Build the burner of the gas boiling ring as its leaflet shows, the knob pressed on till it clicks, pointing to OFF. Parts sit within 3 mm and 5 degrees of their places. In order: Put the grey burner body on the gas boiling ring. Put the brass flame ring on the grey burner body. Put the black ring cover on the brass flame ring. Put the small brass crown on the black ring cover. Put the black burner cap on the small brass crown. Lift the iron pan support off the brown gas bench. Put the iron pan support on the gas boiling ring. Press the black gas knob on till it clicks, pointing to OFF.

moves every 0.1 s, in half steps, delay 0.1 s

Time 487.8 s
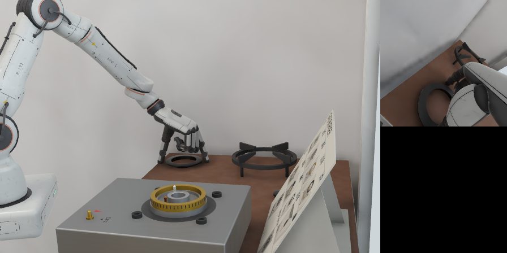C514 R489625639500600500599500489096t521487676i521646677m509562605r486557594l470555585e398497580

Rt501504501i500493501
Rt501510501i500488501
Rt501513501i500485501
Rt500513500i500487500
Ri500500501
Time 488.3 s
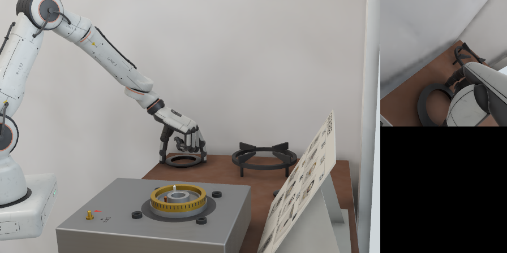C514 R489625639500600500599500489085t521493676i521636678m509562605r486557594l470555585e398497580

Rt500513502i500486502m500500498r500500498l500500498
Rt501526503i502472502m500499495r500500496l501500496
Rt502537503i503459500r500500496
Rt502538502m500500495r500500496l501501496
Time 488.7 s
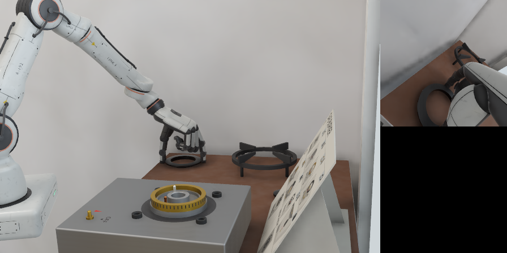C514 R489625639501600500599499489081t521495676i521634678m509561602r486557591l470556582e398497580

Rt501540501i502461499m500500495r500500496l501501496
Rm500500496r500501496
R500502498m500500496r500501496l500501497
R500500496t502539501m500500496r500501496l500501497
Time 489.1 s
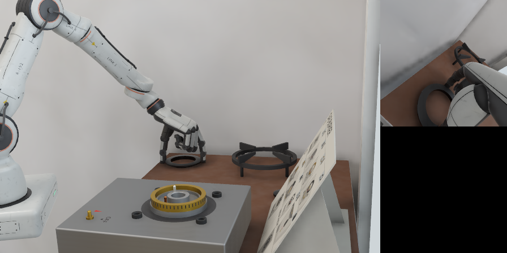C514 R489625639501600500599499489081t521495677i521633678m509561597r486557586l470557578e398497580

R498490496m500500496r500501496l500501497
R498476496m500501496l500501497
R499456490r499502498
R501444476
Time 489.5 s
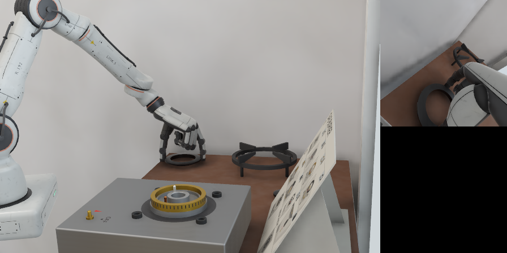C514 R489622639501600500599499489081t522495677i521633678m509562591r486558581l469558574e397496579

R501438450m500502499r499502498l500501499
R502442428500504502500
R503450408500512502500
R502458398500518500500
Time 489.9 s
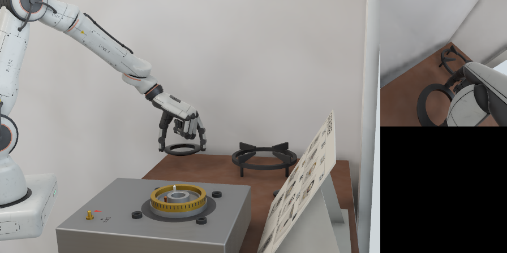C514 R489610627500600501599500487082t522495677i521633678m509564589r486560580l469559572e391491569

R502464394500522500500
R502466392498526500500
R501470390498528500500
R504472392498528500500
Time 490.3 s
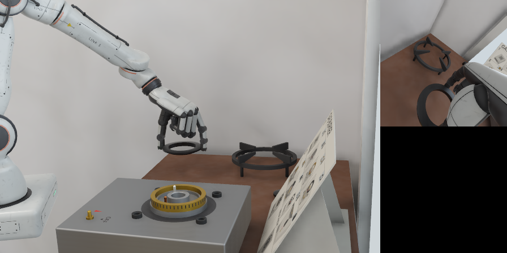C514 R490603604501600501595500470082t522495677i521633678m509564589r485560579l469560572e383487559

R503472390498530502500
R501470390496532502500
R502470392496534500500
R504472392496534500500
